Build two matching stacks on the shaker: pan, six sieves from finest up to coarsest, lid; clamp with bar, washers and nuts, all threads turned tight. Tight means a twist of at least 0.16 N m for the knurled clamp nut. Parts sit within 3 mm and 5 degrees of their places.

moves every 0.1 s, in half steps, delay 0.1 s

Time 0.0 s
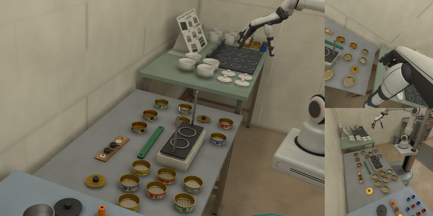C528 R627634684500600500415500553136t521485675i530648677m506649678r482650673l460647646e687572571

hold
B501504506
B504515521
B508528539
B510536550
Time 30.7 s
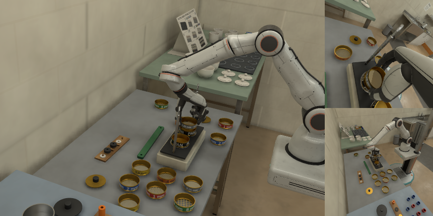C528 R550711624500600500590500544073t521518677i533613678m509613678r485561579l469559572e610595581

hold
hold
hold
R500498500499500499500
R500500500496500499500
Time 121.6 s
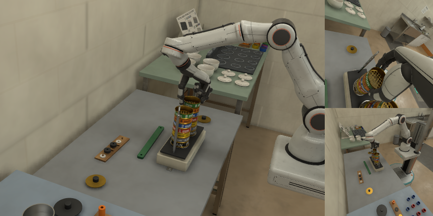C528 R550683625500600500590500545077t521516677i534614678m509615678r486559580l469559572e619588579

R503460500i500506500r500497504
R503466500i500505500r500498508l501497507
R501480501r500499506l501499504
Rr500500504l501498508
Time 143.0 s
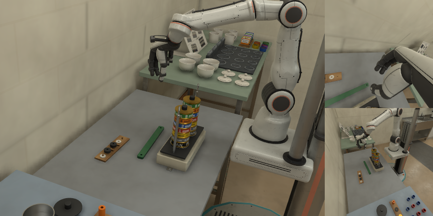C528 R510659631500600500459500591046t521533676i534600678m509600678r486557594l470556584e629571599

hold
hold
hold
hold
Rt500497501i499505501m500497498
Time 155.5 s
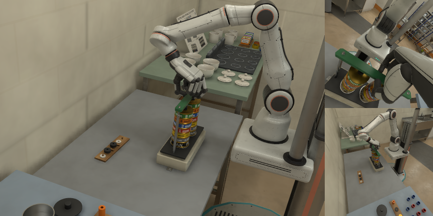C528 R546676610505600499593495463012t524542654i525588656m509564590r486560580l469559572e606577604

R503508500
R503508500
R503508500
R501508501
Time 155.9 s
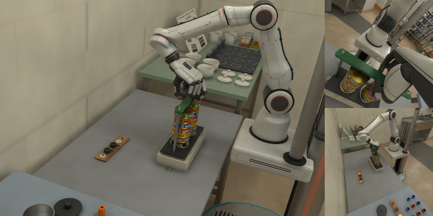C528 R546678610505600499593495463012t524542654i525588656m509564590r486560580l469559572e605577604

hold
R503496500
hold
hold
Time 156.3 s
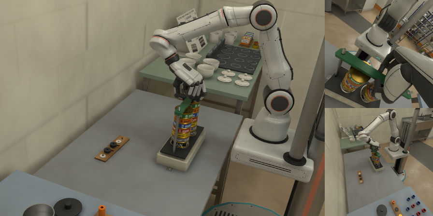C528 R546679610504600499593495463012t524542654i525588656m509564590r486560580l469559572e605577604

R501498501
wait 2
R504496501t502513495i502488495m500500499r500501499
Rt501506498i501494498r500501500
Rt500499500i500500501m500500501r500499500
R501496501i500501500m500500501r500499500
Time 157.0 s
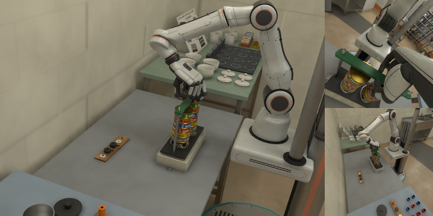C528 R546679610504600499593495463012t524542654i525588657m509564589r486561579l469559572e605577604

R501490501t500499500
R500482500
R501462499500496500500
R494442494500490500500t500501500i500501500m500499504r500499502l500499502
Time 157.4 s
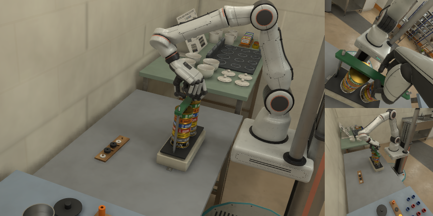C528 R546677611504600499593496463015t524541655i525589657m509564590r486560580l469559572e606577604

R468432475500474500500t500502500m500499508r500499505l501496504
R438436457500458500500i499501500m500500508r500499505l500499506
R416468445501448499500m500500508r500499509l501499504
R405502445501442499500m500499507r500499507l501499508
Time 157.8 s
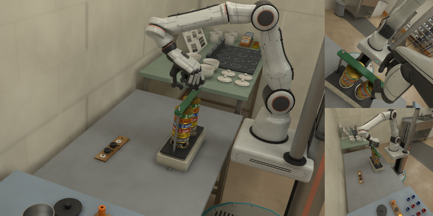C528 R539664606504600499598496481013t524542654i525590657m509563597r486558584l469557576e604578601

R407528453501440499500r500499506
R413538462500438500500m500500503r500500503
R420544469499438501500m500500502r500500503
R425548475500440503500
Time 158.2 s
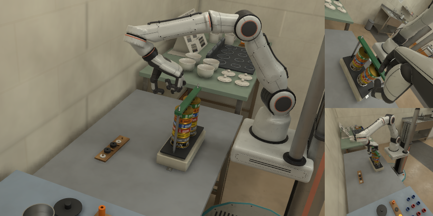C528 R519668595506600501597494525012t524542654i524590657m509562604r486557592l470555584e586588593

R427552479500438503500
R430554482500438503500l500500501
R434554483500440503500
R435556485499440504500
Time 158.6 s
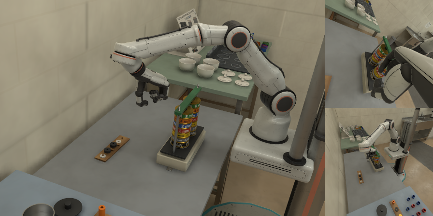C528 R501681590505600504572494569012t524542654i524590657m509561605r486557594l470555585e576598584

R437558486499438504500
R438560488499438504500
R438560488499438504500
R438564491499440504500
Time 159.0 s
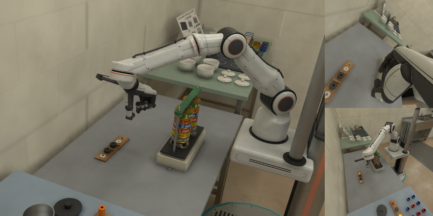C528 R487694587504600505534494594012t524542654i524590657m509561605r486557594l469555585e573602579

R436566492499440504500
R438568493499438504500
R438574493499438504500
R438580493499438504500
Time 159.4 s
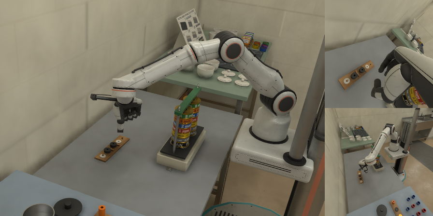C528 R475706586502600505495495600012t524542654i524590657m509561605r486557594l469555585e572604578

R441586493499442504500
R448590495499446504500
R463584497499456504500
R476574498497464506500
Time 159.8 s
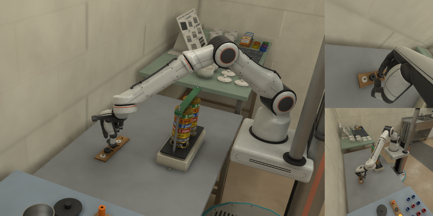C528 R460727584500600505450495587012t524542654i524590657m509561605r486557594l469556585e566611579

R489558500497476506500
R500542500499486504500
R503520500
R503506500
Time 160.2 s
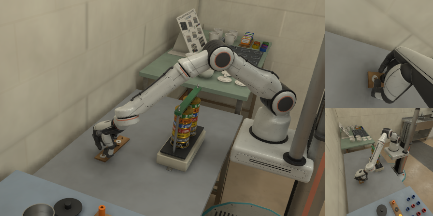C528 R457739584497600505437495578012t524542654i524590657m509561605r486557594l469556585e564614580

hold
hold
R504508501
R504518501
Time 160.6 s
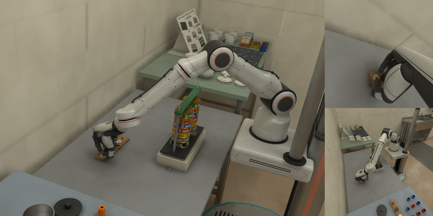C528 R457739584497600504437495578012t524542654i524590657m509561605r486557594l469556585e564614580

R503520503
R501512501
hold
hold
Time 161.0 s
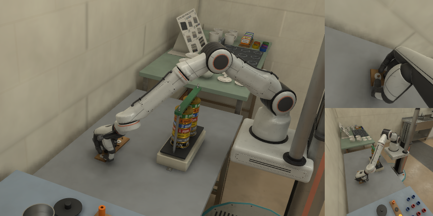C528 R458743584497600504437495578012t524543654i524590657m509561605r486557594l469556585e563616580

Rt500502501i500497500
R503498500t501504501i501495500
hold
Rt501504500i501495500
Rt500503500i500495500
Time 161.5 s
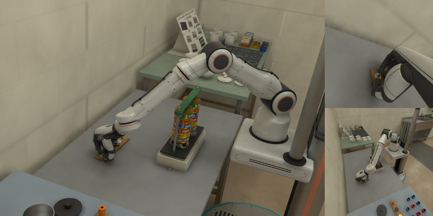C528 R458743584497600504437495578008t524545655i525587657m509562605r486557594l469556585e563616580

Rt500503500i500495500
Rt500500499i500498499
Rt501502498i501496497m500500498r500500498l501500498
R503496503t501505497i501494496m500500495r500500496l501501496
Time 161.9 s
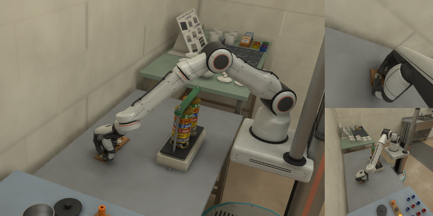C528 R458743584496600504437495578006t524545655i525584657m509562605r486557594l469556585e563616580

R501472501r500500496
R503442500t500507498m500500495r500500496l501501496
R513412499500504500500i501494498m500500496r500500496l501501496
R525398500500508500500m500500496r500500496
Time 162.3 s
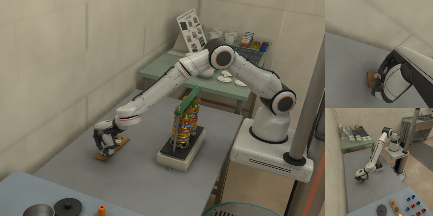C528 R458735584496600504438494578006t525545655i525584657m509562599r486557589l470557580e565612580

R540392498500510500500m500500496r500501496l500501497
R552394497501512499500i501493497m500500496r500501496l500501497
R558398497501514499500m500500496r500501496l500501497
R562398498501516499500m500500496r499501496l500501497
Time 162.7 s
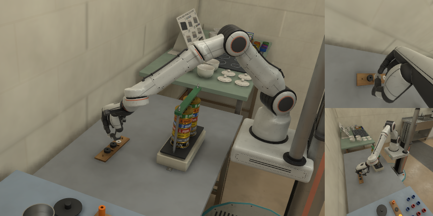C528 R467712583495600505444493583006t524546655i525584657m509562594r486558584l470558576e576598581

R568400498500516497500
R571404495500518497500m500502498r499502498l500501498
R572408497503518497500
R574406496503518497500
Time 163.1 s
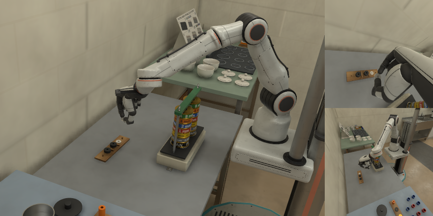C528 R481691583495600505455493589007t524545655i525584657m509563590r486559581l469559573e590586583

R578408497503518497500m500501499r500502499
R581412497500518497500
R585420496500516497500
R589424494503516497500
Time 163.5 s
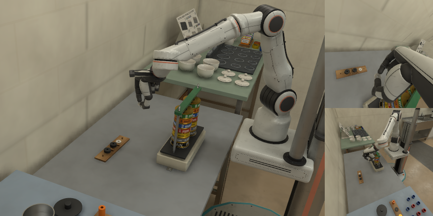C528 R498671582496600507467492594007t524545655i525584657m509564589r486561580l469560572e605578585

R596436496503516497500
R603448495501516496500
R603476495501514496500
R598500494501512496500
